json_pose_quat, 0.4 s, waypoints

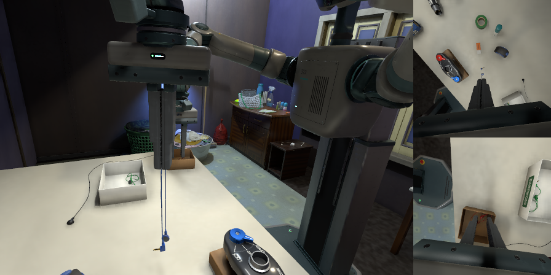R 601 -49 53, 0 0 -100, 100 8 0, 27. L 674 376 232, 0 0 -100, 96 -27 0, 1. Camera 692 700 383, -24 -91 -33, -97 24 5
{"right": {"position": [0.601, -0.049, 0.053], "rotation": [0.000, 0.680, 0.733, 0.000], "gripper": 0.027}, "left": {"position": [0.674, 0.376, 0.232], "rotation": [0.001, 0.796, 0.605, 0.000], "gripper": 0.001}}

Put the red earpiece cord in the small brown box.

{"right": {"position": [0.593, -0.086, 0.115], "rotation": [0.002, 0.592, 0.806, -0.002], "gripper": 0.050}, "left": {"rotation": [0.001, 0.796, 0.605, 0.001], "gripper": 0.004}}
